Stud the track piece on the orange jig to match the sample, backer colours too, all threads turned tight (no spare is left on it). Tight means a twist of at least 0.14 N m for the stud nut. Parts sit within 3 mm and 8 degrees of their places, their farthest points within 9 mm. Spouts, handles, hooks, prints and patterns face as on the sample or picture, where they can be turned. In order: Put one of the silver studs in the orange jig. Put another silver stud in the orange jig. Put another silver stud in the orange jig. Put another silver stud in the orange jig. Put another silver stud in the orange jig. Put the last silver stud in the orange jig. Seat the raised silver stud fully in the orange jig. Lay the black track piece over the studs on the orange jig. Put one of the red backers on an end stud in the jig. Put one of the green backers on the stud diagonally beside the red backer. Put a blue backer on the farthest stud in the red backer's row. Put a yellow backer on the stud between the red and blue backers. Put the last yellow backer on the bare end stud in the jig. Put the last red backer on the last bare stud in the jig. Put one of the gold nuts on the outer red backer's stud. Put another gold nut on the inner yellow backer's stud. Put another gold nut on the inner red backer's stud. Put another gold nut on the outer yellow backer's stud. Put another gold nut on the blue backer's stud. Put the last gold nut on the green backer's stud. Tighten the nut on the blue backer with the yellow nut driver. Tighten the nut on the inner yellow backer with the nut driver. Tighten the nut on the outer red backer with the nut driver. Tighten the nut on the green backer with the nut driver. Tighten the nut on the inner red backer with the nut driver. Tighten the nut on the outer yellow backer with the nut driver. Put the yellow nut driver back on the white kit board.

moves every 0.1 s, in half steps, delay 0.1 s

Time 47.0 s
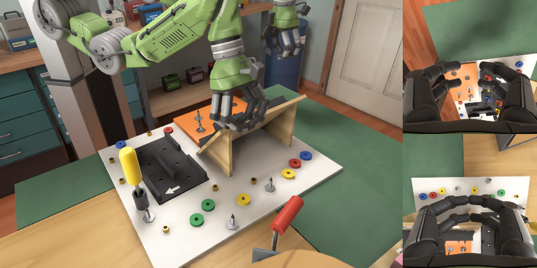C536 R512582368517595473415500447000t518492630i518504630m482507629r482492629e438554418 L551581455501600500538500407030t518523631i518477631m482477631r482523631e489543495

R508512612500490500500
R506528609503492501500
R504542605503492501500t500501499
R506548602501492502500i500497498
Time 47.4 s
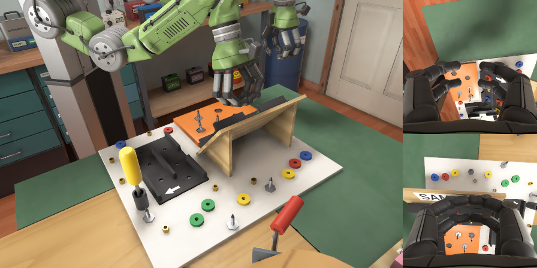C536 R514584391518595474419500442000t518492630i518504630m482507629r482492629e434556426 L551581456501600500538500407030t518523631i518477631m482477631r482523631e489543495

R508554601500492500500
R509554598502492499500
R508556596502492499500i500498499
R510556595502492499500
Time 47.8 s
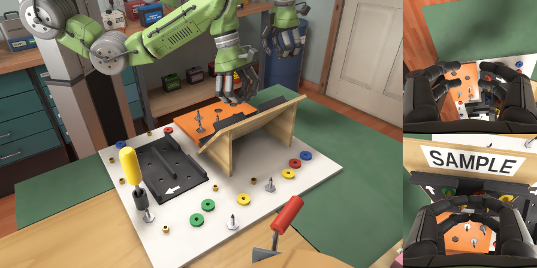C536 R516595412519595475422500437000t518491630i518504630m482507629r482492629e431561431 L551581456501600500538500407030t518523631i518477631m482477631r482523631e489543495

R511558594502492499500
R511560590502492499500
R510562579502492499500
R506560561502494499500
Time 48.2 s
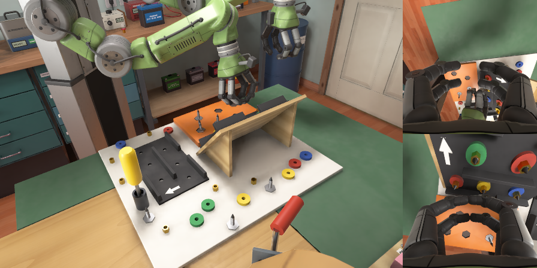C536 R519607431521595477426500433000t518491630i518504630m482507629r482492629e431564435 L551581456501600500538500407030t518523631i518477631m482477631r482523631e489543495

R504548537502496499500
R500532516
R497516504
R498506501
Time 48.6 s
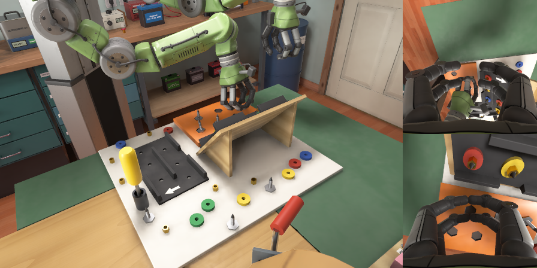C536 R520618440521595477428500431000t518491630i518504630m482507629r482492629e432567437 L551581456501600500538500407030t518523631i518477631m482477631r482523631e489543495

hold
hold
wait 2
R497498499
R496500497
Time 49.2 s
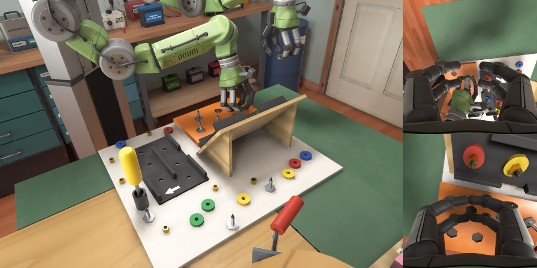C536 R520619441522595478428500431000t518491630i518504630m482507629r482492629e432567437 L551581456501600500538500407030t518523631i518477631m482477631r482523631e489543495

hold
hold
hold
R498488488t500500499i500500499m500501500r500499500
R494478473499500498500t500494500i500507500m500506501r500494501
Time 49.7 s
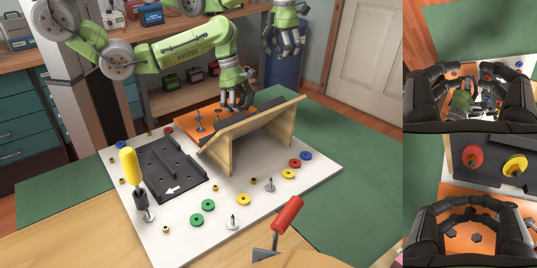C536 R520619440522595478428500431000t518491630i518504630m482507629r482492629e431567437 L551581456501600500538500407030t518523631i518477631m482477631r482523631e489543495

R492462452t500489501i500515501m500512502r500489502
R487448436496500497500t500488501i500516501m500513501r500488501
R488436422495500496500t500492501m500509501
R487436416
